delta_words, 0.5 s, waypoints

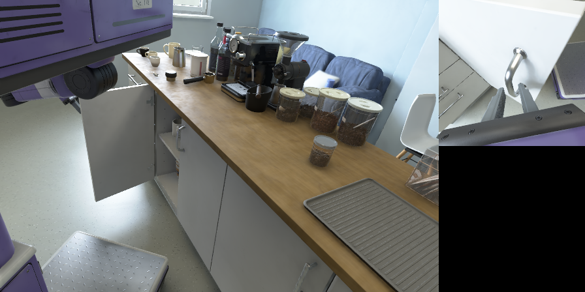R -602 663 1287, 63 78 -5, -9 0 -100, 30. Camera 1356, 6 51 86, 99 -12 0

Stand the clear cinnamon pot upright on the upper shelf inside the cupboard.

R left 45 up 22 away 3 tipaway 0
